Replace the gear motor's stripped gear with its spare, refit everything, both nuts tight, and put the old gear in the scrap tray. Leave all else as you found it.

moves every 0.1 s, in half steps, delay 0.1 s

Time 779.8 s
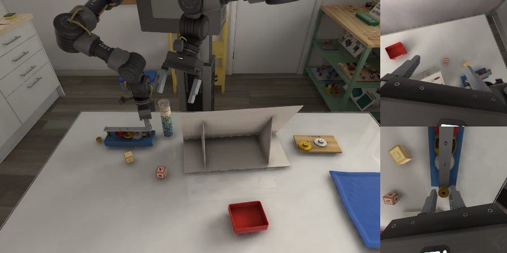C541 R449669450500600500478500598034e397569459 L485605409468581451416500555110e559530419

hold
hold
R501500502500494500500
R501500502500460500496
R501500502500426500500
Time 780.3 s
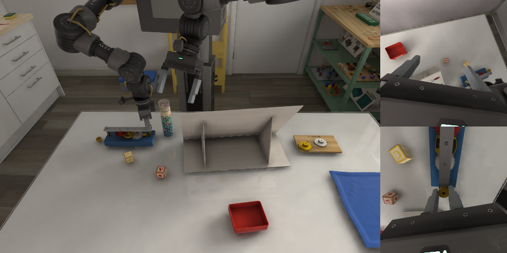C541 R449670450500600500474500597025e397569459 L485605409468581451416500555110e559530419

R501500502500406500500
R501500502500402500500e513474490
R501500502500402500500
R501500502500408500514
R499500503500440500509
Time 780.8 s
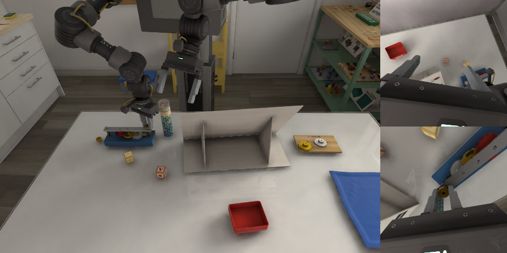C541 R449669450500600500411500546025e400563457 L485605409468581451416500555110e559530419

hold
R498500501500496500500
R500498500500506500500
R502498499500540500500
R502500499500576500500e491514505
